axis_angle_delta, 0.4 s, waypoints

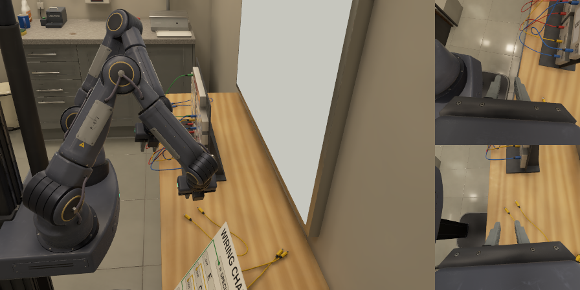R 418 -20 186, -4 57 -82, 100 7 0, 30. L 278 170 248, -18 46 -87, 98 13 -13, 30. Base. Camera 330 -993 950, 14 85 -51, 99 -14 4

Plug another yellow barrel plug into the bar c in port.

right position: 0.5 4.5 -6.7; rotation: 0.01 0.01 1.00 18.7
left position: 8.3 0.5 -4.9; rotation: -0.08 0.05 1.00 26.8
base: 0.0 0.0 0.0
